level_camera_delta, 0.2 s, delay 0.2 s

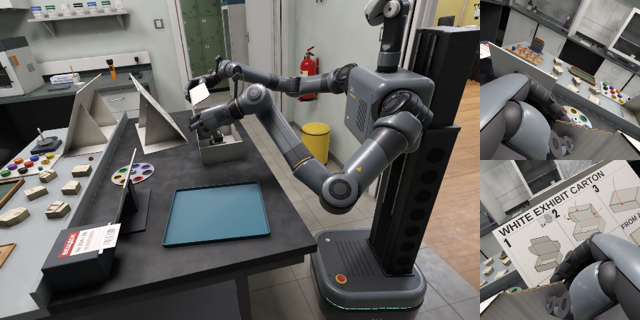R -234 308 1156, -30 47 -83, -94 1 35, 14, tips 17 32 124, 25 62 125, 6 63 125, -14 61 121. L -166 311 832, -63 48 61, 69 0 72, 13, tips 17 -32 124, 25 -61 125, 6 -62 125, -13 -40 66. Base. Camera 500, -4 48 87, 100 8 0

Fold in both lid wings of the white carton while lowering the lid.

R500500500500500500487t500506500i499491500m500495500r500499499 L500500500500500500487t500495500i499508500m500507500r500500500 B500500500
